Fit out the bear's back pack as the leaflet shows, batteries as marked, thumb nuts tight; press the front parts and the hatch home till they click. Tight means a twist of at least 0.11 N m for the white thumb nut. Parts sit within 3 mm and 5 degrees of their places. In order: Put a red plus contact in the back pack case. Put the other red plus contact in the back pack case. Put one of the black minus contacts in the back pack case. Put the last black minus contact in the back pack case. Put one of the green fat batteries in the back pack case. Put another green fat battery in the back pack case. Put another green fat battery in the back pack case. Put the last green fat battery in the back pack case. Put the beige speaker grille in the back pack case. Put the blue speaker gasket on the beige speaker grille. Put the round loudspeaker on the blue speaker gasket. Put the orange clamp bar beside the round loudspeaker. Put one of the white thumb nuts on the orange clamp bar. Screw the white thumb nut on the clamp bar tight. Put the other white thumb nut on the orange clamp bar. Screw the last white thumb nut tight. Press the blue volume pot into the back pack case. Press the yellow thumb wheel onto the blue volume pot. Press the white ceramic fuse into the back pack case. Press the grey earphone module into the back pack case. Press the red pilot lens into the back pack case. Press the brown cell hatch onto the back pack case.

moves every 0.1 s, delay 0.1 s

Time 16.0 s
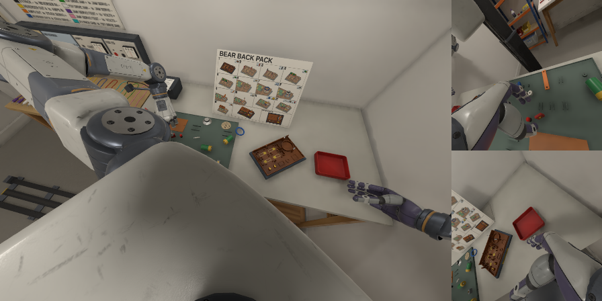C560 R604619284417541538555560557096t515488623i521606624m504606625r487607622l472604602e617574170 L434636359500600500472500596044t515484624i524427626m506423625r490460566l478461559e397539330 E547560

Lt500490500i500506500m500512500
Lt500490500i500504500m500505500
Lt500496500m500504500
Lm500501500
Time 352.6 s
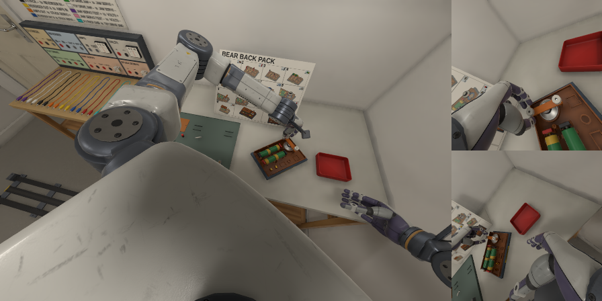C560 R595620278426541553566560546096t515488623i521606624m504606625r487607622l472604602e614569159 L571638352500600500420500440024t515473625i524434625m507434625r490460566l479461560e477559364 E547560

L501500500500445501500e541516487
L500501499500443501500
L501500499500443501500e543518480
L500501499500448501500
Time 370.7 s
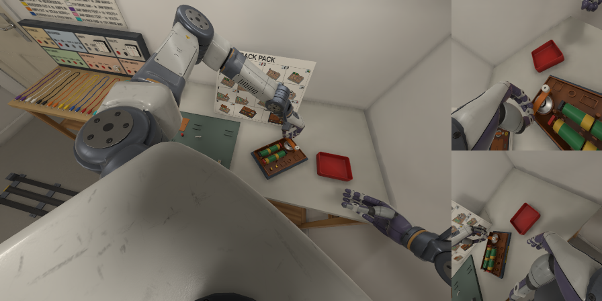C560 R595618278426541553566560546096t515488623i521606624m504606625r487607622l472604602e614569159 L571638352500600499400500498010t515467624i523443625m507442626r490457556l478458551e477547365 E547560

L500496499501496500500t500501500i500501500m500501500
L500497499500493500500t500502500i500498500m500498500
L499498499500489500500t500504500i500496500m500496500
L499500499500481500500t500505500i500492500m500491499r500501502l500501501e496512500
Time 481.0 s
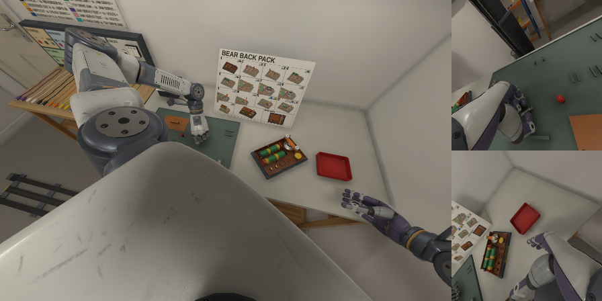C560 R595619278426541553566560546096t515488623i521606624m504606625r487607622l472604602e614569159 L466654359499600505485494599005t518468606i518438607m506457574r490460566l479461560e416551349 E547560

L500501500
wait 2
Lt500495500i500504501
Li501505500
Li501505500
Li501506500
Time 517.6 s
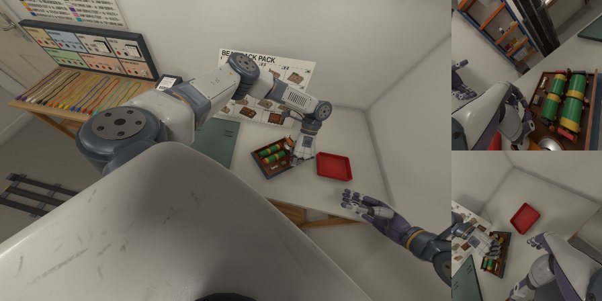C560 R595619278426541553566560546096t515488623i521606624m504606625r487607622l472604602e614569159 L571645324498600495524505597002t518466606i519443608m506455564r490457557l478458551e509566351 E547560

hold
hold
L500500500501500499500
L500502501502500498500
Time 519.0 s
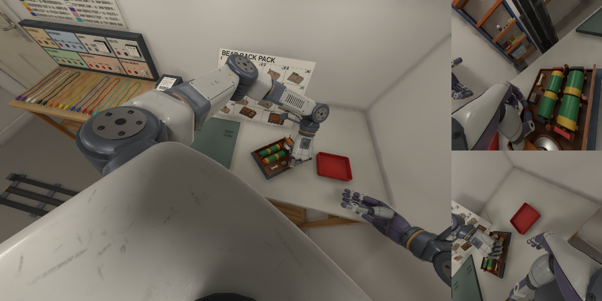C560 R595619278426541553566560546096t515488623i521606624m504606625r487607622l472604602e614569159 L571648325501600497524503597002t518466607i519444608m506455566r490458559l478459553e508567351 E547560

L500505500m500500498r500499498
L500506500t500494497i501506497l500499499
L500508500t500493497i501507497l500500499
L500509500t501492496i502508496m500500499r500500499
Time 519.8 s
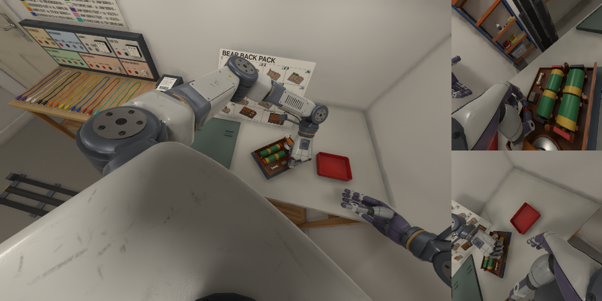C559 R595619278426541553566560546096t515488623i521606624m504606625r487607622l472604602e615569159 L572650325502600498524502597001t518465605i519444608m506455563r490457556l478459551e509568351 E547560

L500504500t500497499i500505498m500500503r500501502l501501502
L500502500
L500499500m500501504r500501503l501501503
L500498500
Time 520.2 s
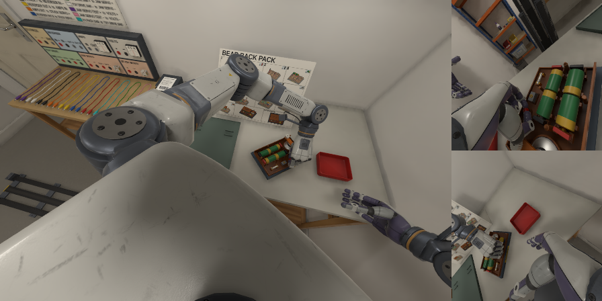C560 R595619278426541553566560546096t515488623i521606624m504606625r487607622l472604602e614569159 L571649325502600497524502597001t518465605i519443608m506456565r490458558l478460553e508567351 E547560

hold
hold
Lt500497499i500503498r500500501
Lt500499499i500501499r500500501
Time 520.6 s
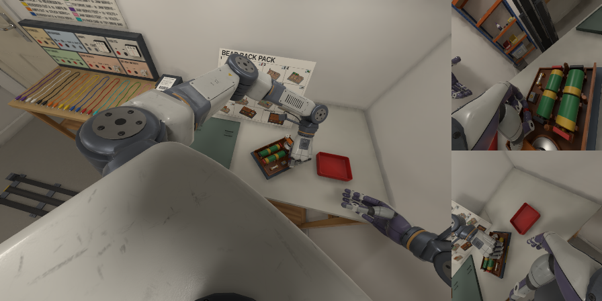C560 R595618278426541553566560546096t515488623i521606624m504606625r487607622l472604602e614569159 L571649325501600497524503597000t518466606i519444608m507457568r490459560l479460555e508567351 E547560

L501499500500501500500t500501500i500499500r500500499
Lt500504501i500497500r500500499
hold
Lt500502500
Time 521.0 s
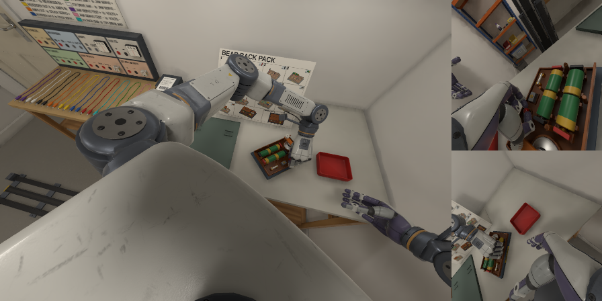C560 R595618278426541553566560546096t515488623i521606624m504606625r487607622l472604602e614569159 L571649325502600497524502597003t518467606i518442608m507457568r490459560l479460555e508567351 E547560

hold
Lt499501499
L500499500
L500495500
L500489501
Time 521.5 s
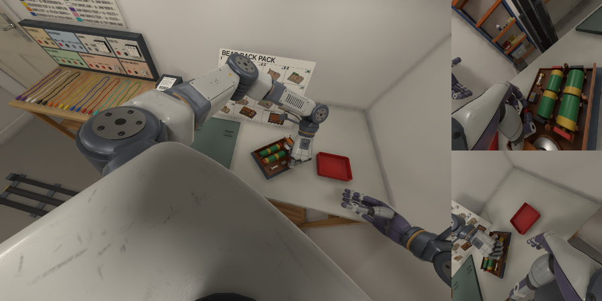C560 R595619278426541553566560546096t515488623i521606624m504606625r487607622l472604602e614569159 L571649325501600497524502597005t518469605i518441608m506457568r490459560l479460555e508567351 E547560

L500480501
L500473500t500499501i500498500m500500501r500500501l500500501
L500472499t500498501m500500503r500500502l500500502e498484505
L500477500m500500504l501501503e498484504
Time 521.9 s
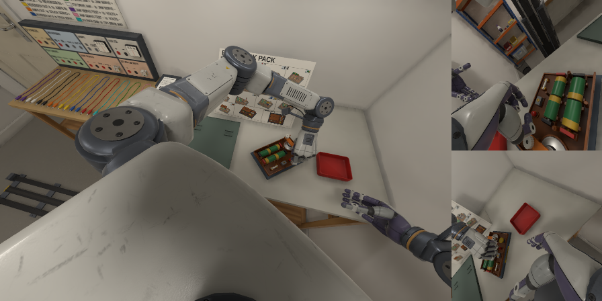C560 R595619278426541553566560546096t515488623i521606624m504606625r487607622l472604602e614569159 L571640325501600497525502597006t518469606i518440608m506457569r490459561l478460555e506563353 E547560

L500486500m500500504r500500502l501501503
Lr500500502l500500502
Lm500500502r500500502l500500502
Lr500500502
hold
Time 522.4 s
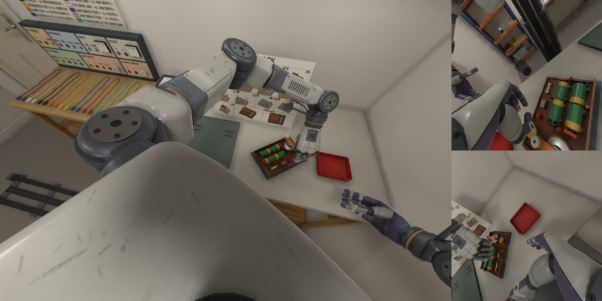C560 R595619278426541553566560546096t515488623i521606624m504606625r487607622l472604602e614569159 L571635325501600497525502597005t518468607i518439608m506457574r490459564l479461559e506559354 E547560

Lt500500501i499499502m500500501
Lt500506508i499490511m499499512
Lt500521517i500473517m498485535r500501501
Lt500536515i505463512m497457546
Lt500536507i505470503m501443535
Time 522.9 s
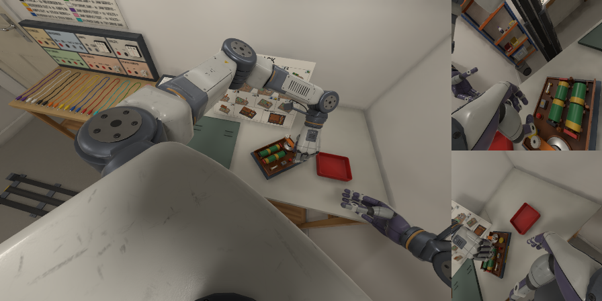C560 R595619278426541553566560546096t515488623i521606624m504606625r487607622l472604602e614569159 L571635325501600497525503597021t518476617i517425622m505455591r490459565l479461560e506559354 E547560

Lt498523500i505485499m502459515
Li503495499m502477501
hold
Lt499501500m500495499
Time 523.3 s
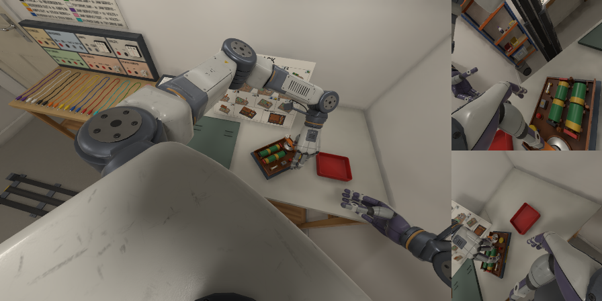C560 R595619278426541553566560546096t515488623i521606624m504606625r487607622l472604602e614569159 L571635325501600497525503597096t516511623i523396625m506399626r490460566l479461560e506559354 E547560

L496500502500498500500t499489501i500512501m500511500
L490500504500494500500
L481500508500487500500t500486501i500511500m500511500
L471501513500481500500i500510500m500511500
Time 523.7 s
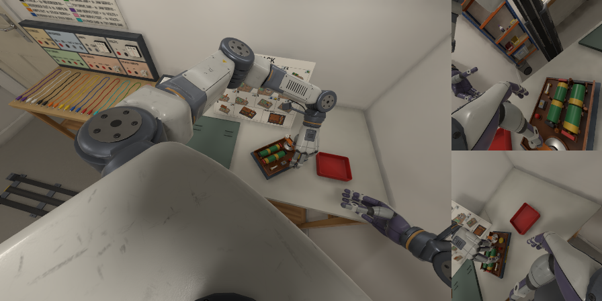C560 R595619278426541553566560546096t515488623i521606624m504606625r487607622l472604602e614569159 L569635326501600497521502598085t515505624i524406626m506404626r490460566l479461560e503559356 E547560

L459501517500474500500i500511500m500512500e439491522
L450501520500468500500t500497499i500510500m500512500e424488520
L443500523500463500500t500491500i500510500m500512500e414487514
L440500524500461500500t500490500i500512500m500513500
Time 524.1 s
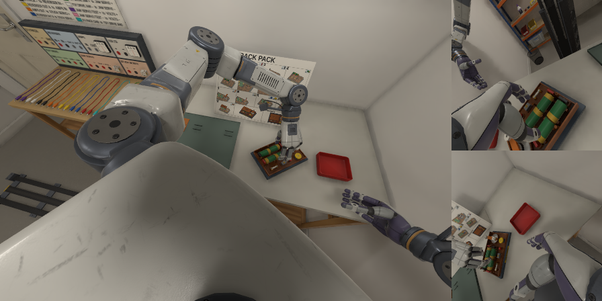C560 R595619278426541553566560546096t515488623i521606624m504606625r487607622l472604602e614569159 L554636332502600499486502599062t515495625i524418626m506418626r490460566l479461560e479555364 E547560

L439501524499461500500t500491500i500513500m500513500
L440501524499461500500t500491499i500507499m500506499
L440501524500461501500t500490499i500505499m500504499
L440501525500460501500t500489500i500502500
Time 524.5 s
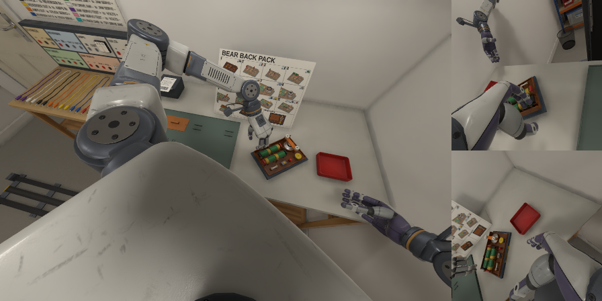C560 R595619278426541553566560546096t515488623i521606624m504606625r487607622l472604602e614569159 L529636342503600499436502576036t515483625i524433626m506433626r490460566l479461560e443552362 E547560

L440501524500460501500t500499500i500502500m500502500
L439502524500460501500t500494499i499505499m500505499r500500498l500500498
L439501524500461500500t500498500i500501500m501500500r499500500l501500500
Re500500500 L439501525500460500500t501491498i500503499m500502499r500500499l500500499e447495448
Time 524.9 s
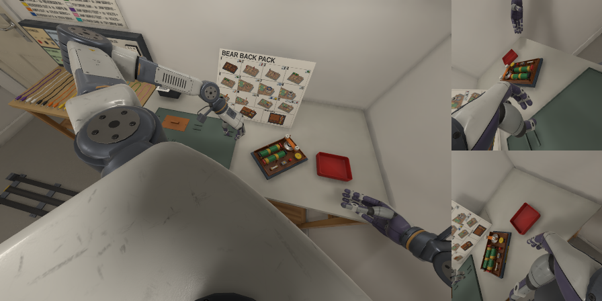C560 R595619278426541553566560546096t515488623i521606624m504606625r487607622l472604602e614569159 L505636352502600500404501529025t515476624i524436625m506436625r490460565l479461559e412549346 E547560

L439501525500460501500t500499501i500497501m500498501r500500501l500500501e456495448
L440502525499460501500t500496499i500501500m500501500e465494452
L440502525499461501500t499502501i500498501m500498501e471496454
Re500500500 L440501525500461501500e475503453
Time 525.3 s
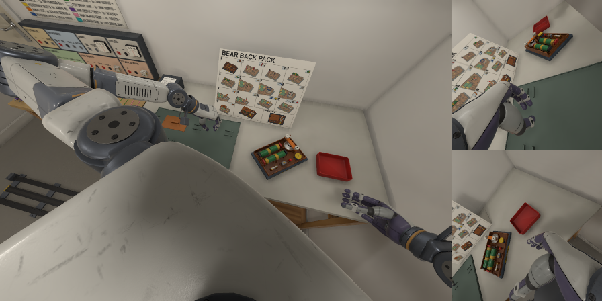C560 R595619278426541553566560546096t515488623i521606624m504606625r487607622l472604602e614569159 L479637362501600500404501473019t516470624i524436625m506436625r490460566l479461559e393546325 E547560

L440501525500460500500i500498500e479512451
L439501525500460500500e483520452
L442502524500462501500e488526457
L448501521500466501500e494527466
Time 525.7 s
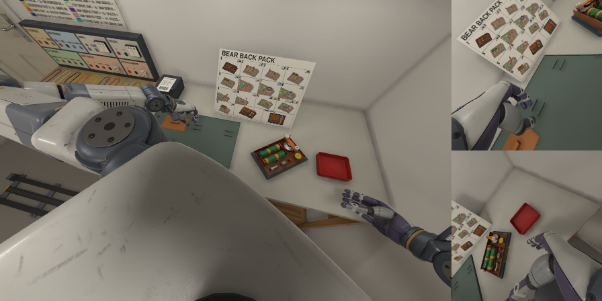C560 R595619278426541553566560546096t515488623i521606624m504606625r487607622l472604602e614569159 L455637372501600500433501426022t515472624i524435625m506435625r490460566l479461560e384550306 E547560

L458501518500471501500e497523475
L469501513500479500500e500518485
L479501509500486500500
L487500506500491501500
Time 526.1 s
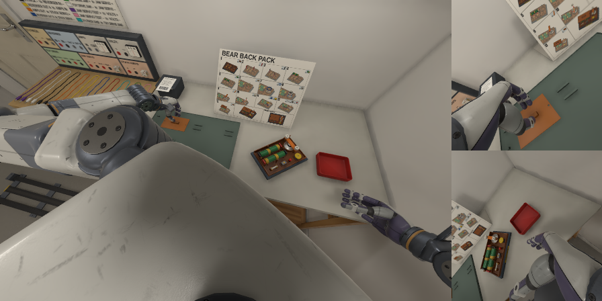C560 R595619278426541553566560546096t515488623i521606624m504606625r487607622l472604602e614569159 L437638379501600500469500405022t515472624i524435625m506435625r490460566l479461560e383559294 E547560

L494499504500495501500
hold
L499500500
hold
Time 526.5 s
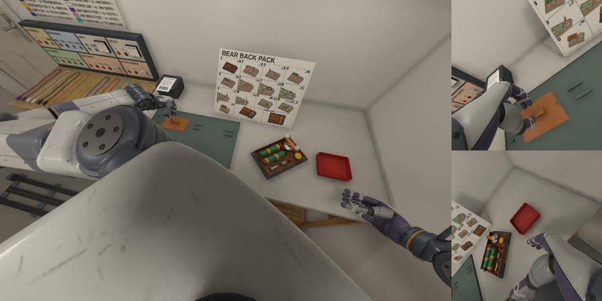C560 R595619278426541553566560546096t515488623i521606624m504606625r487607622l472604602e614569159 L433638381500600500477500403022t515472624i524435625m506435625r490460566l479461560e383561293 E547560

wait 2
L500504500
L500507501
L501511501
L501514501
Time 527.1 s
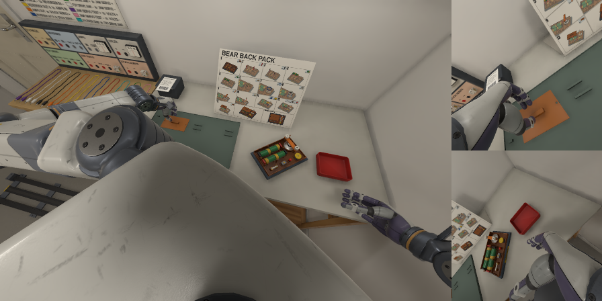C560 R595619278426541553566560546096t515488623i521606624m504606625r487607622l472604602e614569159 L433640381500600500477500403022t515472624i524435625m506435625r490460566l479461560e383562294 E547560

L500517501
L500517501
L500514500
L500511500
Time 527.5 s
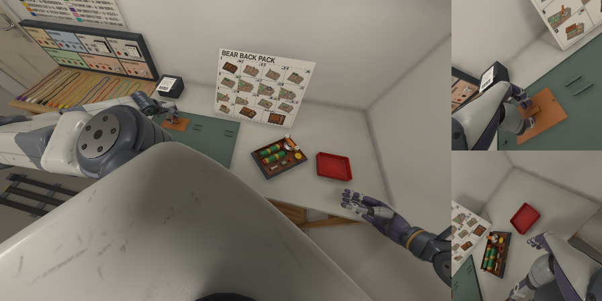C560 R595619278426541553566560546096t515488623i521606624m504606625r487607622l472604602e614569159 L433646382500600500477500403022t515472624i524435625m506435625r490460566l479461560e384564295 E547560

L500507500e501506499
L500504500e501505499
Le500502498
hold
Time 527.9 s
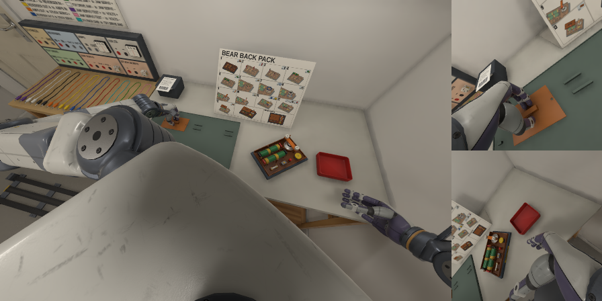C560 R595619278426541553566560546096t515488623i521606624m504606625r487607622l472604602e614569159 L433649382500600500477500403022t515472624i524435625m506435625r490460566l479461560e384567295 E547560

hold
L500501500t500495500i500504500m500505500
hold
Lt500494500i500505500m500505500
Lt500494500i500505500m500505500
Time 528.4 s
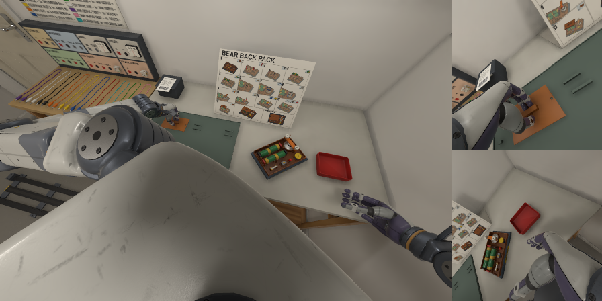C560 R595619278426541553566560546096t515488623i521606624m504606625r487607622l472604602e614569159 L433649382500600500477500403015t515469625i524438625m506439626r490460566l479461560e384567296 E547560

Lt500494500i500505500m500500499
Lt500493499i500500499
Lt500492499i500499499
Lt500496499i500502499
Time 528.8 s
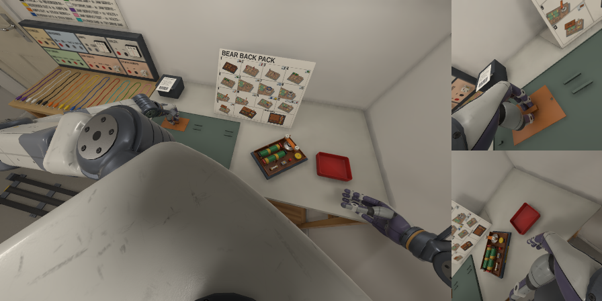C560 R595619278426541553566560546096t515488623i521606624m504606625r487607622l472604602e614569159 L433649382500600500477500403011t515465625i524440625m506439625r490460566l479461560e384567296 E547560

Lt501491497i499506499m500504499r500500499l500500499
Lt502484494i498510497m500508497r500500497l501500497
Lt502479492i498512496m499510496
Lm499508497r500500497l501499497
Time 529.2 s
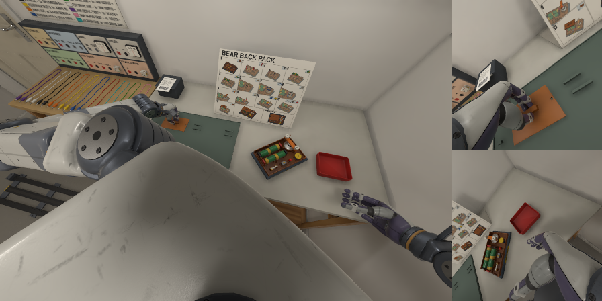C560 R595619278426541553566560546096t515488623i521606624m504606625r487607622l472604602e614569159 L433649381500600500477500403007t515463625i524441625m507441625r490460564l479461558e384567296 E547560

Lr500500497
Ll500500498
Lr500500497l500500498
hold
L500497500500501500500r500499497l500499498
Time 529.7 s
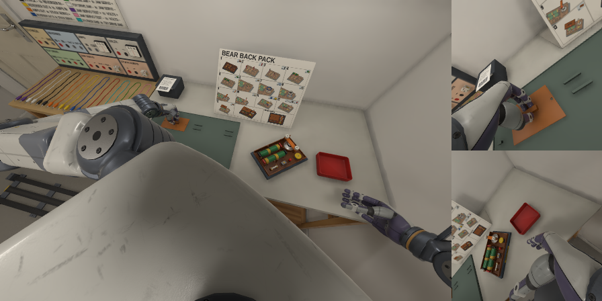C560 R595619278426541553566560546096t515488623i521606624m504606625r487607622l472604602e614569159 L433649382500600500477500403007t515463625i524441625m506441625r490460560l479460554e384567296 E547560

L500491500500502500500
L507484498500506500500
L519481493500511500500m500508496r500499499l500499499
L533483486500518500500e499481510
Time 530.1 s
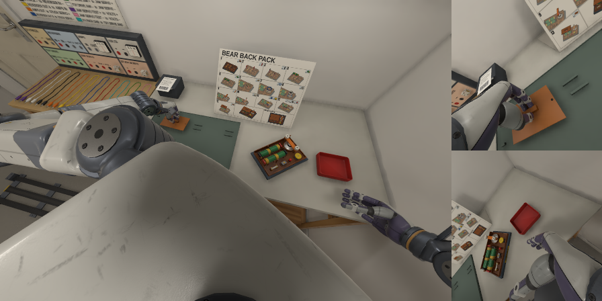C560 R595619278426541553566560546096t515488623i521606624m504606625r487607622l472604602e614569159 L435644381500600500472500404007t514463625i524442625m506441625r490459557l478459552e384563296 E547560

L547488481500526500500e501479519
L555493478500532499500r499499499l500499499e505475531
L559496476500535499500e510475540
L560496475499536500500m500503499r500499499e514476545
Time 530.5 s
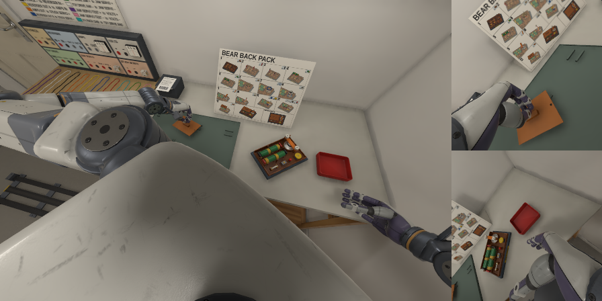C560 R595619278426541553566560546096t515488623i521606624m504606625r487607622l472604602e614569159 L454640373500600500438500422000t515453622i524446624m506445622r490458556l478458551e384554304 E547560

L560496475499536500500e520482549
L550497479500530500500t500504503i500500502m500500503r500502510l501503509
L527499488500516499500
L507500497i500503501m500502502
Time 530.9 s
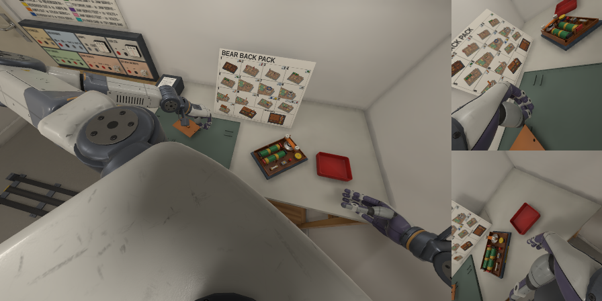C560 R595619278426541553566560546096t515488623i521606624m504606625r487607622l472604602e614569159 L476638364499600500410500457000t515455623i524446625m506445625r490459562l479460556e391547321 E547560

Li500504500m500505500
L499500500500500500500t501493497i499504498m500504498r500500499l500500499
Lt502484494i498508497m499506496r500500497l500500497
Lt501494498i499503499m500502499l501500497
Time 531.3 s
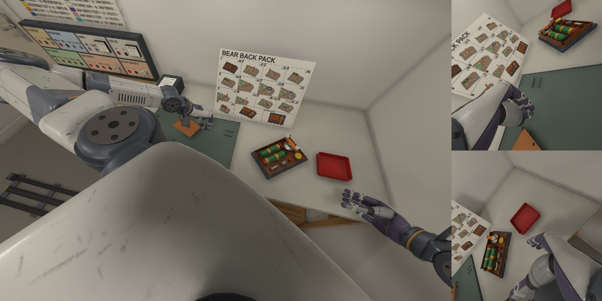C560 R595619278426541553566560546096t515488623i521606624m504606625r487607622l472604602e614569159 L476638363500600500409500458000t515456624i524448625m506448625r490460565l478461559e392547323 E547560

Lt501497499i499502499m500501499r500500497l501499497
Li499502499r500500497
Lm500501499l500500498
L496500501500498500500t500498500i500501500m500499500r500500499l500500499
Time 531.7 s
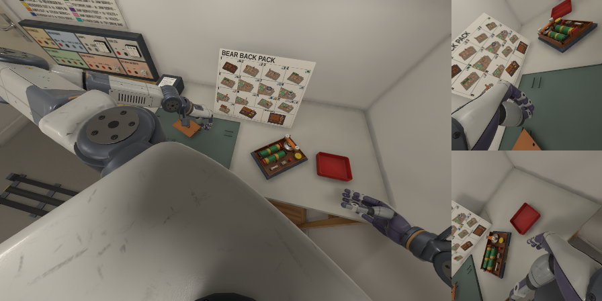C560 R595619278426541553566560546096t515488623i521606624m504606625r487607622l472604602e614569159 L476638363500600500409500458000t515456624i523448625m506447625r490460561l479460555e392547323 E547560

L490499504500495499500t500506500i500495500m500495500r500500502l500500502
L479498509499490499500t500513501i501490500m500490501r500501503l500500503
L468497514499484498500t500515500i501489499m500489500r500501503l500500503
L460497517499480498500i500492500m500493500r500500502e485500471
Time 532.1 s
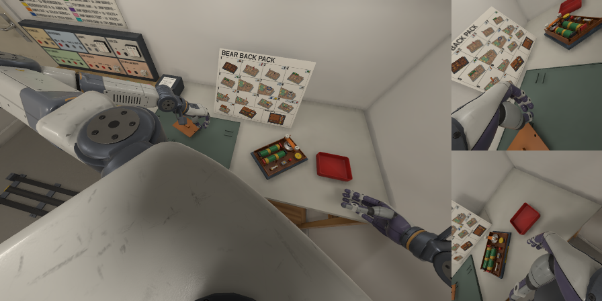C560 R595619278426541553566560546096t515488623i521606624m504606625r487607622l472604602e614569159 L470638366501600499414500449009t515464625i524441625m506439625r490460563l478460557e390546320 E547560

L455497519499478497500m500497500r500500502l500500501e487501469
L459497517499480497500l500500501e490501474
L468498513499484498500i500499500r500499501e493501481
L479498509499489499500r500499501l501501501
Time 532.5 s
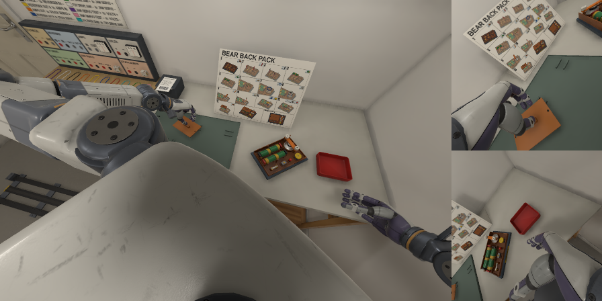C560 R595619278426541553566560546096t515488623i521606624m504606625r487607622l472604602e614569159 L454637373506600498432503427022t515472624i524435625m506435625r490460565l478460559e385546308 E547560

L487499506500493500500
L493499504
L497500502500499500500
hold
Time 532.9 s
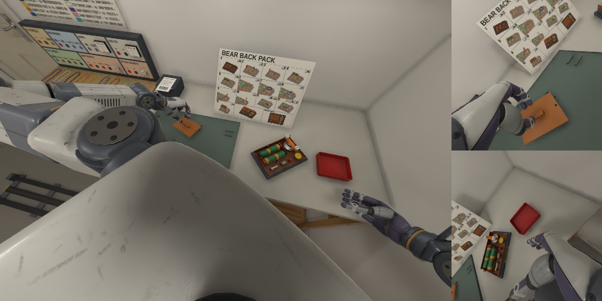C560 R595619278426541553566560546096t515488623i521606624m504606625r487607622l472604602e614569159 L449636375506600499439503421022t515472624i524435625m506435625r490460566l479461560e384546305 E547560

hold
hold
L501503499
L501507499
L500512500
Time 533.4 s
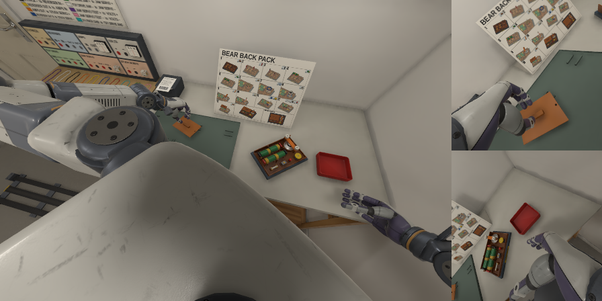C560 R595619278426541553566560546096t515488623i521606624m504606625r487607622l472604602e614569159 L449637375506600498439503421022t515472624i524435625m506435625r490460566l479461560e384546305 E547560

L500515501
L500517501
L500516500
L500514499
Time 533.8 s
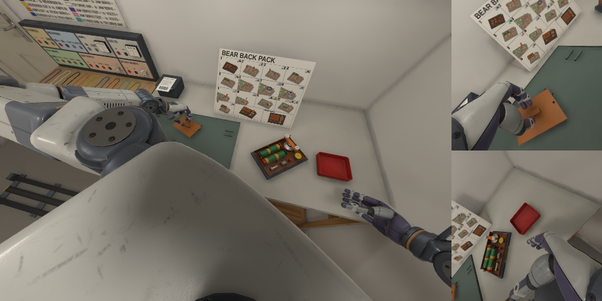C560 R595619278426541553566560546096t515488623i521606624m504606625r487607622l472604602e614569159 L449643375506600498439503421022t515472624i524435625m506435625r490460566l479461560e385548308 E547560

L500510500
L500507500
L500504500
L500502500
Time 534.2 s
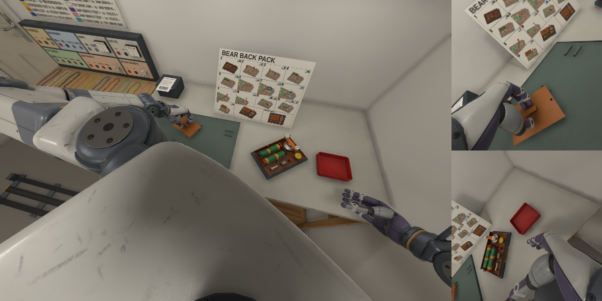C560 R595619278426541553566560546096t515488623i521606624m504606625r487607622l472604602e614569159 L449647375506600498439503421022t515472624i524435625m506435625r490460566l479461560e386550309 E547560

hold
hold
Lt500496500i500505500m500505500
hold
Lt500496500i500505500m500505500
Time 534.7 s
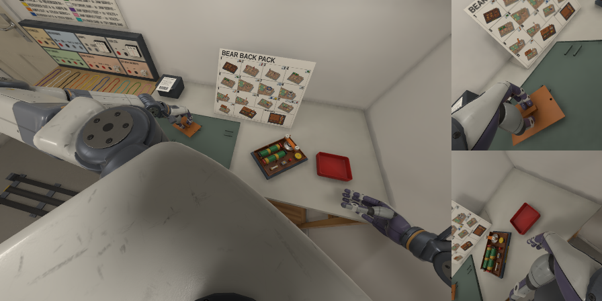C560 R595619278426541553566560546096t515488623i521606624m504606625r487607622l472604602e614569159 L449648375506600498439503421018t515470624i524437625m506437625r490460566l479461560e386551309 E547560

Lt500496500i500505500m500505500
Lt500496500i500505500m500505500
Lt500496500i500505500m500505500
Lt500496499i499502499m500502499
